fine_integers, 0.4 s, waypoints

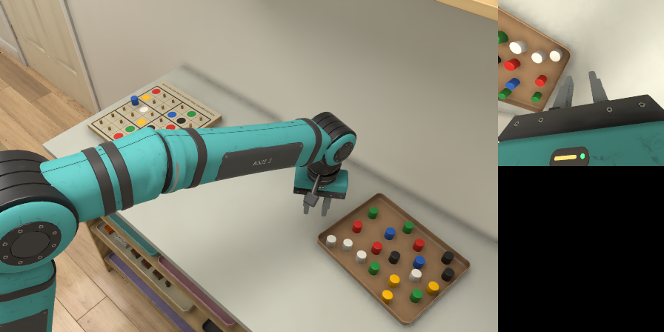R 780 91 80, 0 1 -100, -81 58 0, 30. Camera 364 -394 886, 31 61 -73, 89 -45 0
77994,9116,8031,-14383,27888,98,2975

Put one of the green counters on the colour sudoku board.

83655,-5604,6518,-15505,27280,-7,2975
